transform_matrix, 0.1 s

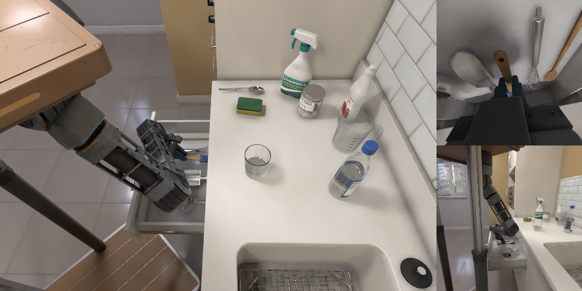R 632 73 77, 39 -36 -85, 74 67 5, 15. Camera 302 -538 1051, 40 45 -80, 72 -69 -3
matrix: -0.552 0.739 0.385 0.632 0.650 0.671 -0.356 0.073 -0.522 0.054 -0.851 0.077; gripper: 0.015

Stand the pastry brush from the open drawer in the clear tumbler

matrix: -0.422 0.809 0.409 0.634 0.781 0.553 -0.290 0.079 -0.461 0.196 -0.865 0.106; gripper: 0.000
